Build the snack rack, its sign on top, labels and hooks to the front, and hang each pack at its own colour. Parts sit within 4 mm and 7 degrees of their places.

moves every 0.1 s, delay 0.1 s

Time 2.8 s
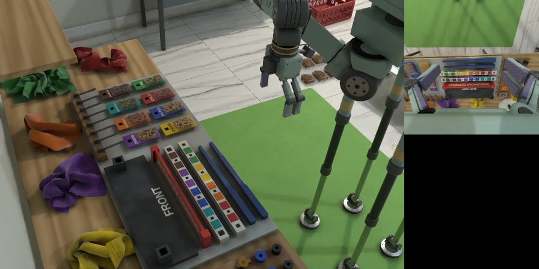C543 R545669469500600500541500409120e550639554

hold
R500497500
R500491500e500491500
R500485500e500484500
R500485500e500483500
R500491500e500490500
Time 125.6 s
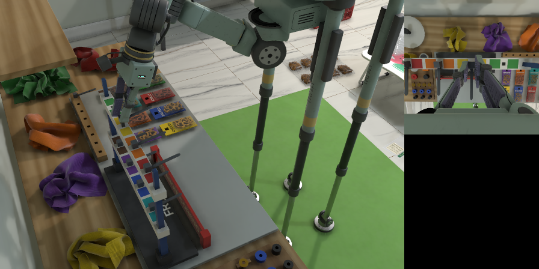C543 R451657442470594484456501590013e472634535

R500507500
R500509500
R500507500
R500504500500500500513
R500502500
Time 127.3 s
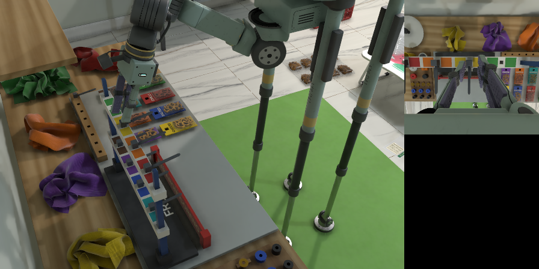C543 R451656445470594484456501590026e471633538

R499499548500500501500
R495504550500500501500
R490510548e496515546
R486516546500500500500
R481522545
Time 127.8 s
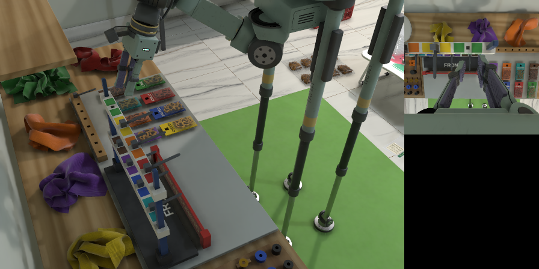C543 R449656469467593483456501590026e470636562

R478525542
R476527541
R475528541501500501500
R474528541
R474527540
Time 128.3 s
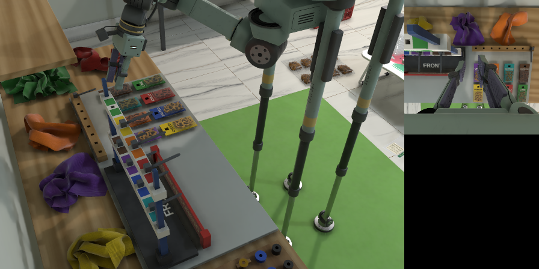C543 R437670493467593483456500590026e471649585

R472528540500501500500e508529531
R471528538
R470527537500500501500
R469526537
R470526536
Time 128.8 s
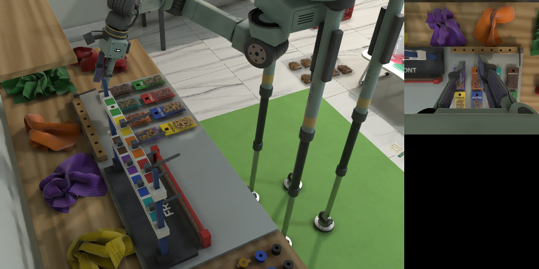C543 R422685514466592483456500590026e476663601

R468527537
R468526536500500501500
R468526537
R468527537
R469527536
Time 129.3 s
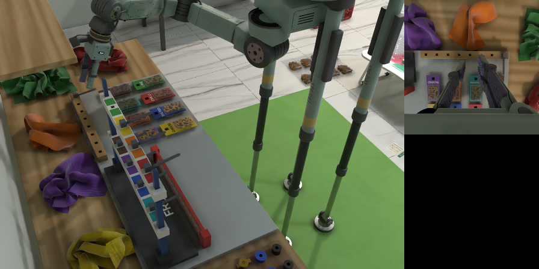C543 R405699534465592483456500590026e481674610

R469526535
R470526535500501501500
R475523529
R480521523500500501500
R488518513
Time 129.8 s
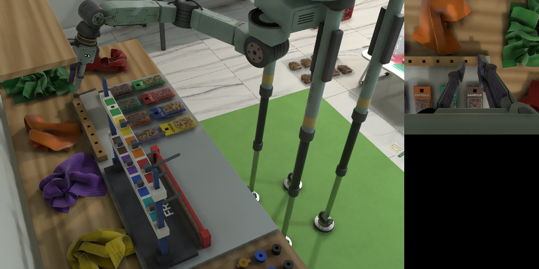C543 R389714553465592483456500590026e482681612

R495514505
R499509501
R500505500
hold
R500501500
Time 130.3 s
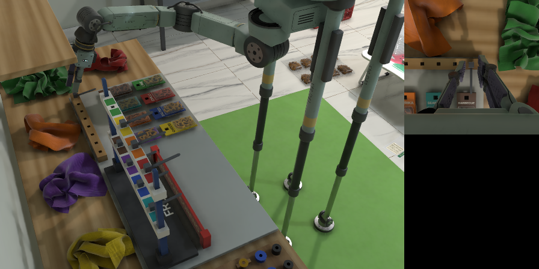C543 R385720557464592483456500590026e483685612

hold
hold
hold
R501503500499500501500e501506501
R501507500e503509502
R501511500e504511502
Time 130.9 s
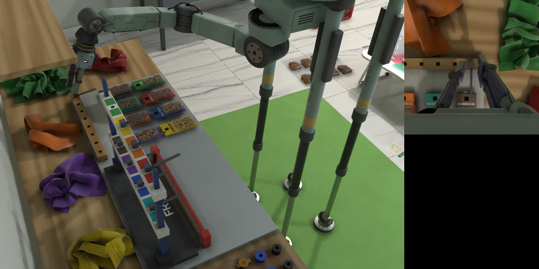C543 R386722557464591482456500590026e483686613

R500513500500500501500e502508501
R500512500
R500507500500500500474
hold
hold
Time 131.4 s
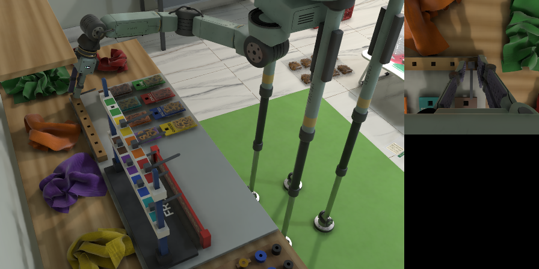C543 R386727557463591482456500590022e484690613

hold
hold
hold
R500497500
R500493500
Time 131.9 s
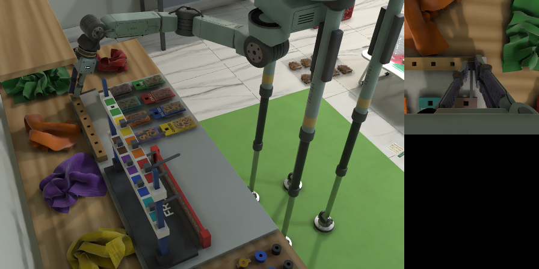C543 R386727557463591482456500590013e484690613

R502487500
R504482499
R513476495
R522472491
R530467489
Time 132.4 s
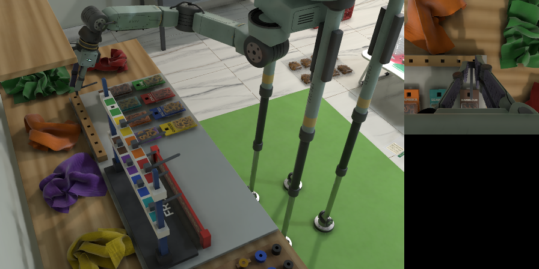C543 R390717555463591482456500590013e485686614

R536465487500500499500
R538463486
R538464486500500498500
R537465486
R537465486
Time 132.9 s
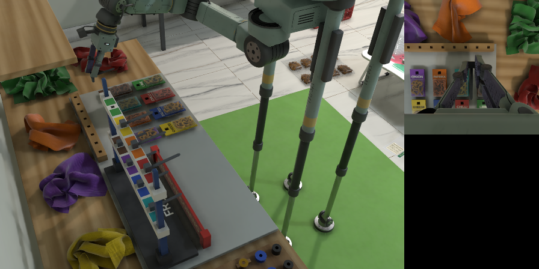C543 R409698548463591482457500590013e490676619

R538464486500499498500
R537464485e501480498
R536465481e499480496
R534467478
R533467474e501465492
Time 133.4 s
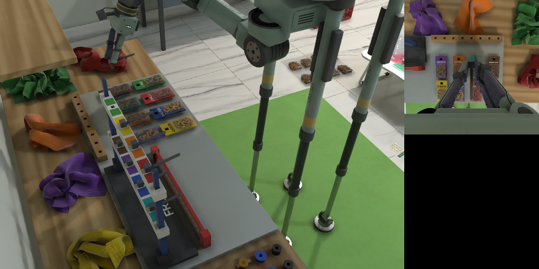C543 R429679539464592482456500590013e492666620

R531469472500500500500e504458490
R530470467e500461485
R528471464
R525473462e489473475
R523475461499500500500e484479471
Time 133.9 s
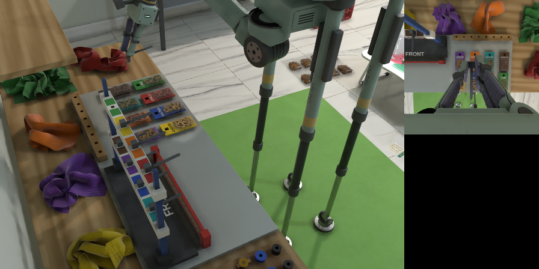C543 R445662522464592483456500590013e491646613

R518478459e484479468
R512481457e486477465
R505486455
R499491453500500499500e483485457
R492495451e479493451
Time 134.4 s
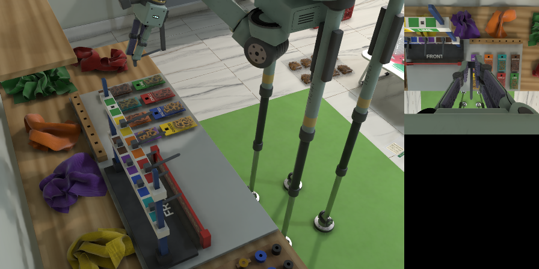C543 R452652499465592483456500590013e484633594

R487498450501499499500e475503447
R485499448500499498500e478503445
R484500449500500498500e487498448
R485500452500500499500e493496452
R487501457500500499500
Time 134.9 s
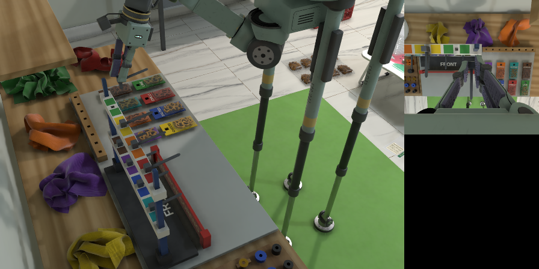C543 R445651471469594485456500590013e473631565

R491505471
R495508485
R497507495
R498505499
R499503501
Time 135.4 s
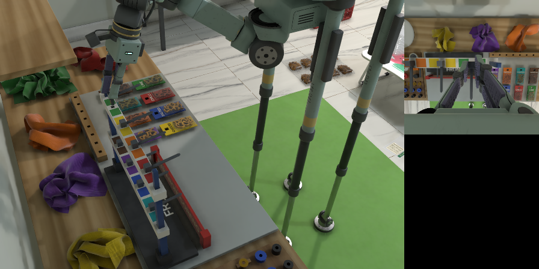C543 R442654460470594484456501590013e471632552

hold
hold
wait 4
R500502500
R500504499
R500505499
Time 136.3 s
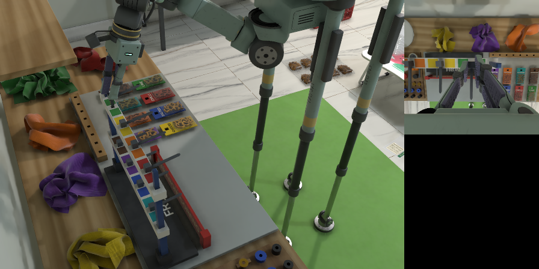C543 R442654460470594484456501590013e471632553

R500505500
hold
R500502500
hold
hold
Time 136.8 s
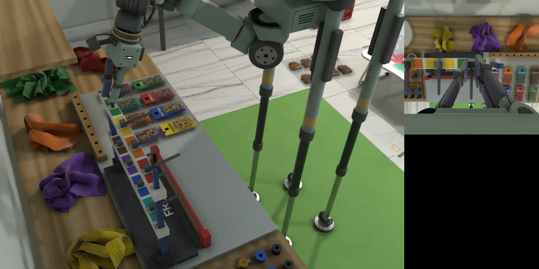C543 R442656460470594484456501590013e471633553

hold
R500502500
R500504500
R500507500
R500509500
R500507500
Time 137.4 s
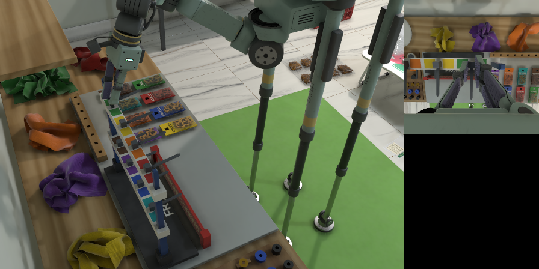C543 R442658460470594484456501590013e470634553

R500504500500500500513
hold
R500501500
hold
hold
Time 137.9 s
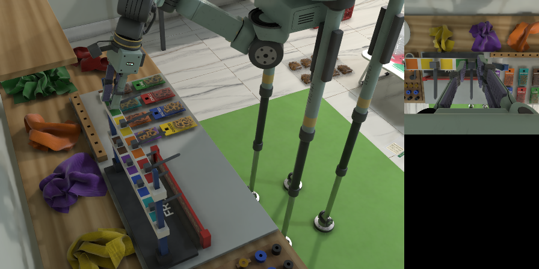C543 R442660460469594484456501590026e470635554

hold
R500496500
R501492500500500500493
R504488502500501499500
R509485506499504498500
R520485512497508495500
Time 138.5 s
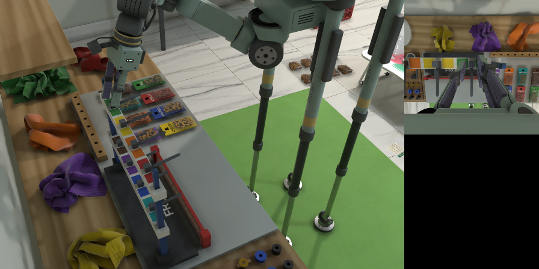C543 R443658461470594485457501590021e471633554

R530489517496512492500
R533495518496515491500
R533500515496515490500
R531507511496515490500
R528513507495516490500e497509512
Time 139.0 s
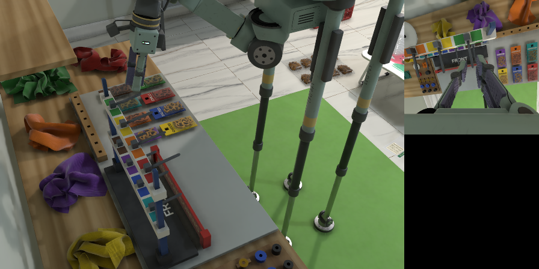C543 R457653468479596483478512597019e473630561

R524520501495516490500e488522505
R522525497495515489500e486524501
R521530495495516489500e490520504
R520530494496516490500
R520531493496515490500
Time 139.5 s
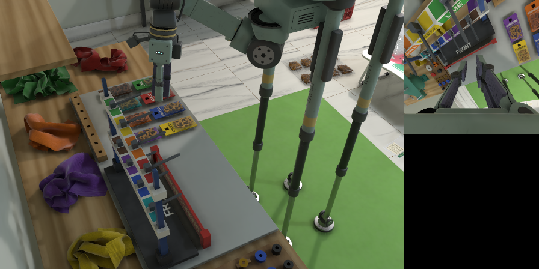C543 R471664469491597478511523597019e469639565

R518530492495515490500
R516530492494516490500
R513530491495516490500
R510529489495515490500
R507530487495515490500e493520501
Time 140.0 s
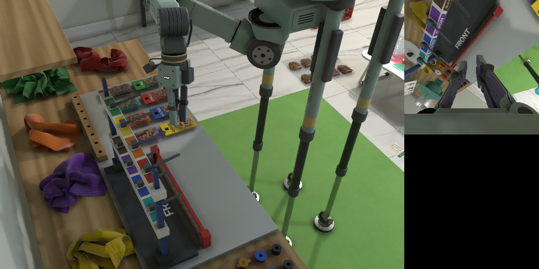C543 R480681464501596471543526586019e466646569

R503530485495515491500
R501530483495515491500
R500530483495515490500e497510501
R499529483495516490500e498508501
R498529484495516491500
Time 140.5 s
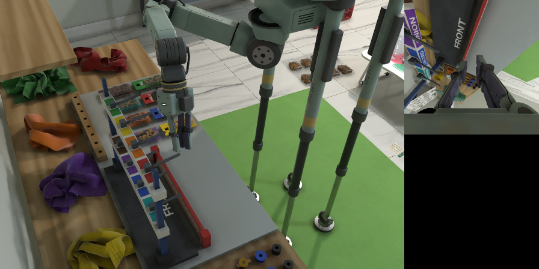C543 R482698456509592461570522568019e464654569

R498528484495515491500
R498526486495513492500
R499524489496510494500
R499519494
R498514497499502499500
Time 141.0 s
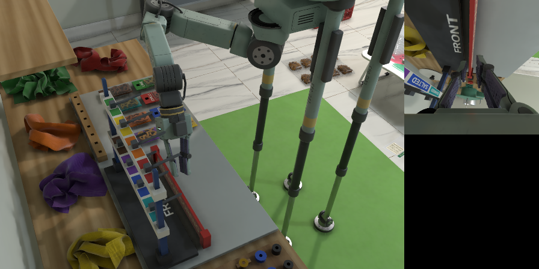C543 R481713448511586451588514545019e462662568

R498509499
R499505500
R499502500
hold
hold
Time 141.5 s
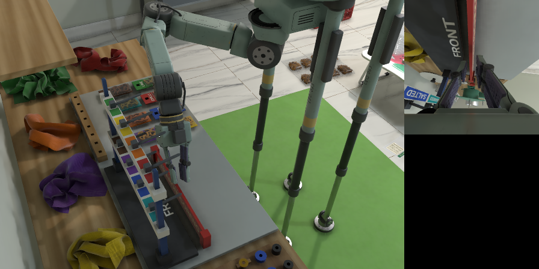C543 R481717447511586450589514543019e461664568

hold
R500504500
R500509499
R499516499
R497521499
R496523498
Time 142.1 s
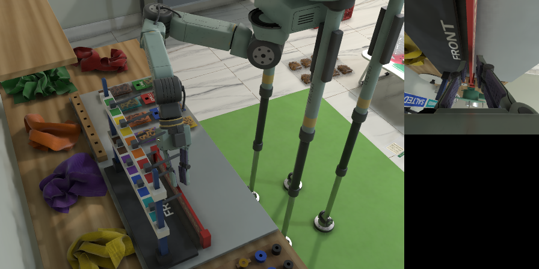C543 R480721447511586450589514544019e461666567

R497521498
R499516499
R499509500500500500481
hold
hold
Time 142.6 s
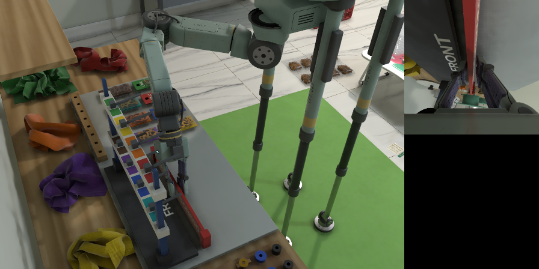C543 R479731446512586450589514544018e460670566

hold
hold
hold
R501497500
R501493500
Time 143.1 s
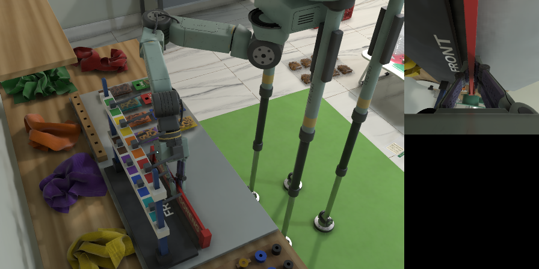C543 R479731446512586450589514544007e460670566

R502486501
R502479503
R502470505
R503462508
R503455511501500499500e505482510
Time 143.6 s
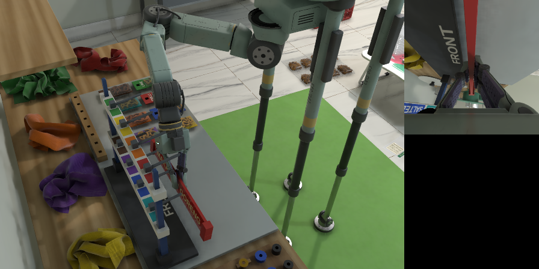C543 R480722447511586450589514544007e461666568

R504450513e506482510
R503449513501500498500e506483510
R503449513
R503451511501500498500
R502455508501500497500
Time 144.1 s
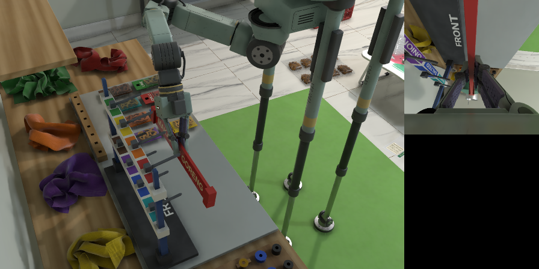C543 R482695454513586451589511543007e464655573

R497456500501500496500
R492456493501500497500
R488453489501500498500e501484479
R486451488501500499500
R485453487500500499500
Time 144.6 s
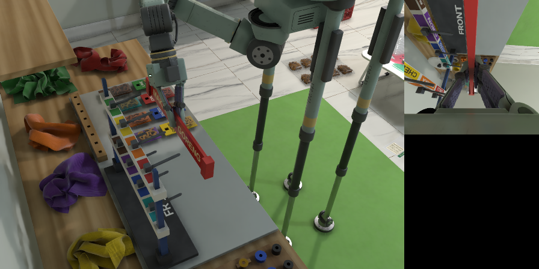C543 R479670454517587453590506544007e466646568

R483456485500500499500
R478461482500500498500
R474469479
R469476476500501499500
R465483475501501499500
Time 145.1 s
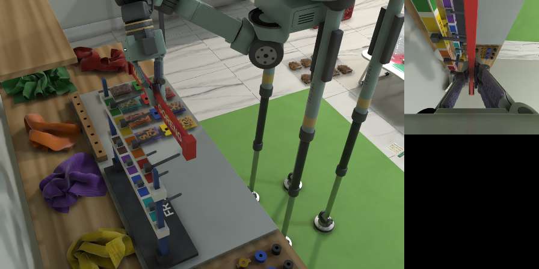C543 R468647445521586454589502545007e469636552

R467491476501501499500
R473498480500501499500
R484501488
R494504496
hold
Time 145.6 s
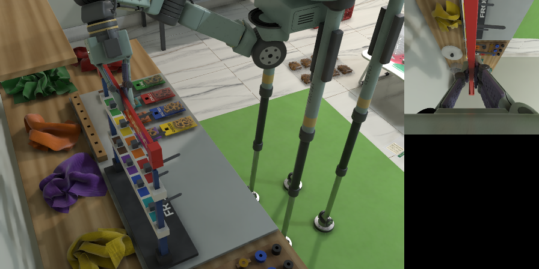C543 R454643434523586455590499544007e472635533

hold
hold
hold
R500502500
R500503499
R500505499
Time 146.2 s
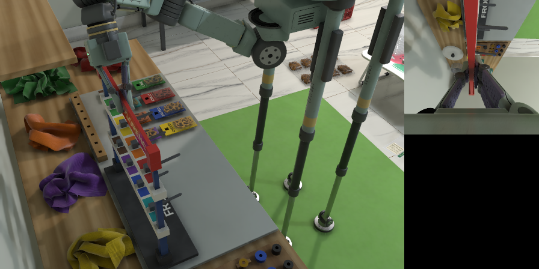C543 R453644434522586455590500544007e471635534

R501506499
R500505500
R500504500
R500504500
hold
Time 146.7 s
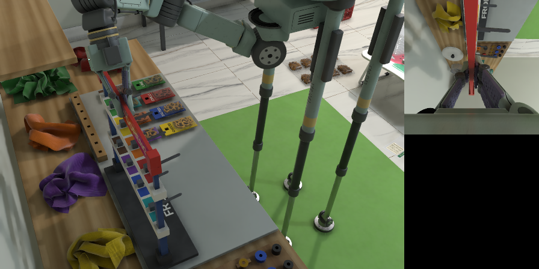C543 R453647433522586455590500544007e470637535

hold
R500500500
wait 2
R500501500499500501500
R500503500
R500505501500500500500
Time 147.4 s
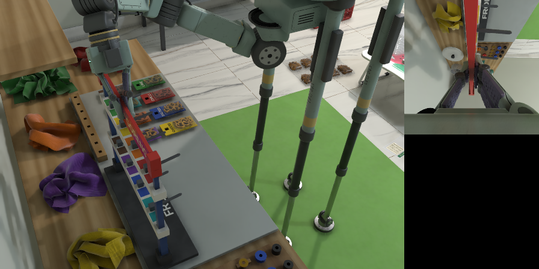C543 R453648433521586454590501544007e470637535

R500506500
R500505500
R500504500500500500513
hold
hold
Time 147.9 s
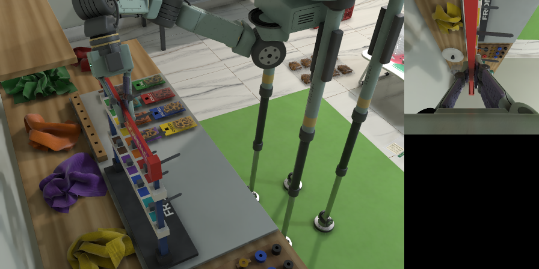C543 R453650433521586455590501544010e469638537

hold
hold
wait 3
R499496502
R498490505
R497482510
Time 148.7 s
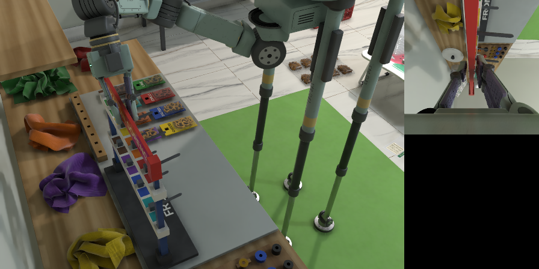C543 R453650434522586454590501544020e469638537

R495476513500499500540
R498474516500497501540
R503478516500496501540
R509484517501493501540e502496505
R514491518501491501539e499500508
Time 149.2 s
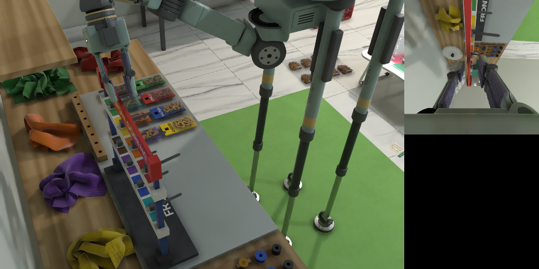C543 R452638441522587455588502547033e472633538

R518503518501489502500
R521513519501486502500
R522522519501485502500
R522527518501486501500
R517522513501489501500
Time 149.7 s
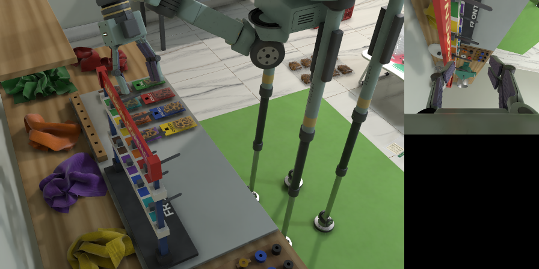C543 R462641451528588462575504565072e469636547

R511514508501493501500
R505507503501496500500
hold
hold
hold
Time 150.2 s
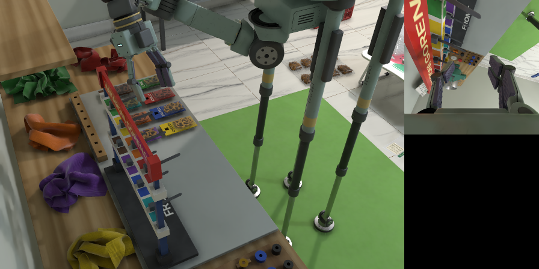C543 R468648455531589467567504574072e467640551

hold
B497496500
B493489500
B487481500
B483474499
